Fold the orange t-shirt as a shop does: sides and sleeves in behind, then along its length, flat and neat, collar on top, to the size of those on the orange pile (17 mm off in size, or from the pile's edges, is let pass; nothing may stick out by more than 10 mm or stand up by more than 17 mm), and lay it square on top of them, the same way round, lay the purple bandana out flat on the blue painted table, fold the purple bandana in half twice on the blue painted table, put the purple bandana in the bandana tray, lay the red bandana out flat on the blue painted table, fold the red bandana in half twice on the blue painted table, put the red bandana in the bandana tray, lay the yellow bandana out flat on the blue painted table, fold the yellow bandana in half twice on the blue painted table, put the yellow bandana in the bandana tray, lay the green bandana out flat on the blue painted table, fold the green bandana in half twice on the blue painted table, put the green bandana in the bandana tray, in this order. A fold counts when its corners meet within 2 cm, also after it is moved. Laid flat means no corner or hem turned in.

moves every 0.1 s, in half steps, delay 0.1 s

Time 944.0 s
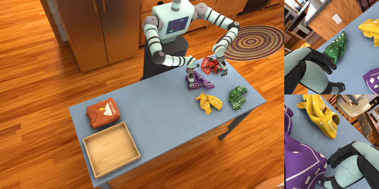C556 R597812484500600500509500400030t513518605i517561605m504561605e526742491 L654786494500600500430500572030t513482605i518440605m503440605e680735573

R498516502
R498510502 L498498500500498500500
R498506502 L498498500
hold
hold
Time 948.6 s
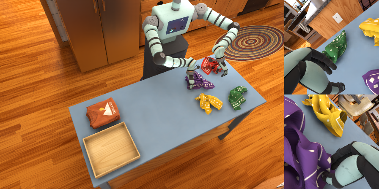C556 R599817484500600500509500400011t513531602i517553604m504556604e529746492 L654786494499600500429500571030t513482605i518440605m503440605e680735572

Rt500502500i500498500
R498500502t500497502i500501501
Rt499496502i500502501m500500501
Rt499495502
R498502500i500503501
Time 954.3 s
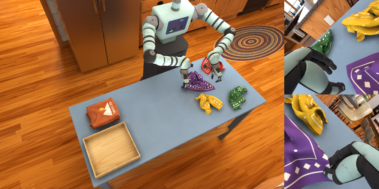C556 R585806477500600500518500402000t514536602i518548604m503548604e510737489 L648801491500600500435500576030t513482605i518440605m503440605e676745570

hold
L500500498
L497504494
L495510489
L494514485
L492516485
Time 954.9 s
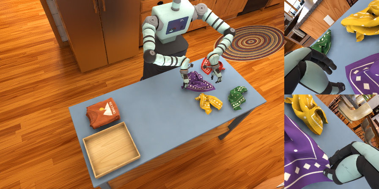C556 R585806477500600500518500402000t514536602i518548604m503548604e510737489 L647803490501600500435500576030t513482605i518440605m503440605e675746568

L492518485
L495518489
L495518493
L498516496
L498516500
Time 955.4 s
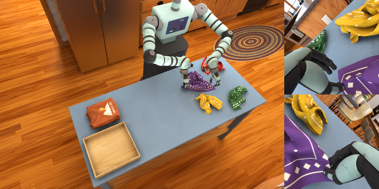C556 R585806477500600500518500402000t514536602i518548604m503548604e510737489 L646809485501600500435500576030t513482605i518440605m503440605e671749565

L498516502
L498516502
L498516502
L500514502
L500510502
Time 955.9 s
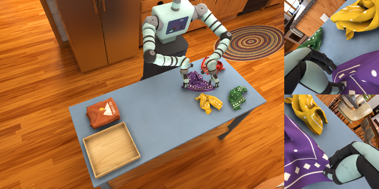C556 R585806477500600500518500402000t514536602i518548604m503548604e510737489 L645814485500600500435500576030t513482605i518440605m503440605e669753565

L498506502
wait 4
L500498502
L500500502
L498502502
L498504502
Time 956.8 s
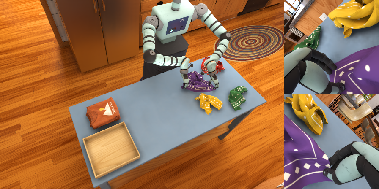C556 R585806477500600500518500402000t514536602i518548604m503548604e510737489 L646816485500600500435500576030t513482605i518440605m503440605e669754565

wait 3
L500502502
hold
Li500499501
Lt501497500i500501500
Lt501491498i500504499m501502499
Lt501484496i500508498m501505499
Lt501484496i500509498
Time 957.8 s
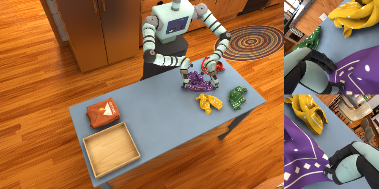C556 R585806477500600500518500402000t514536602i518548604m503548604e510737489 L645816485500600500435500576028t513481604i518441605m503440605e669754565

Lm500504499
Lt501493498i500506499m500504499
Lt500497500i500503500m500503500
L499500504t500501501i500501500
L498502502t500504502i500499501m500500501
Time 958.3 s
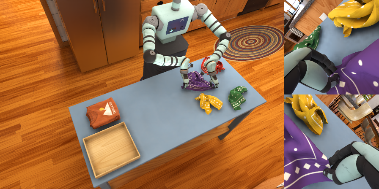C556 R585806477500600500518500402000t514536602i518548604m503548604e510737489 L646817485501600500435500576003t514465601i518450603m504447603e669754565

Lt500505502i500498501
L498502502500500502500t499505502i500497501m500499501
Lt499504501i500497501
Lt499504501m500499501
Lt500505501i500496501
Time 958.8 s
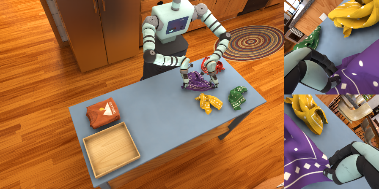C556 R585806477500600500518500402000t514536602i518548604m503548604e510737489 L645817485500600500435500576008t513469603i517450603m504448604e669754565

L500502502i500495502m500497502
Lt500499500i500499501m500499501
Lt501492498i500503499m500501500
L500502502t501487496i500506498m500503499
Li500506498
hold
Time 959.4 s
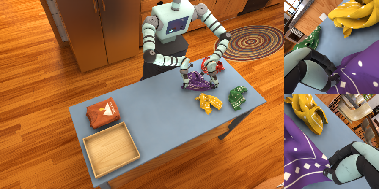C556 R585806477500600500518500402000t514536602i518548604m503548604e510738489 L646817485500600500435500576003t514465602i517451603m504449604e669754565

L499500504t500494498i500504499m500502500
L499502504
Lt501493498i500505499
Lm500502500
hold
Lt500492497i499506498m500503499
hold
L498502502
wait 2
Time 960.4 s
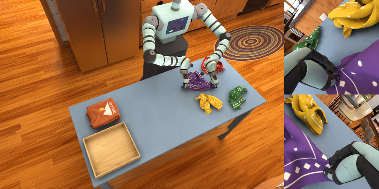C556 R585806477500600500518500402000t514536602i518548604m503548604e510737489 L645817485500600500435500576000t513464602i517452604m504450604e669754565

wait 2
R498496502 L499498504
R498494502500498500500 L499494506
R500490500 L497484506500502500500
R500488502 L495476509
R498486502 L495470511
R496484502500498500500 L495466511500502500500
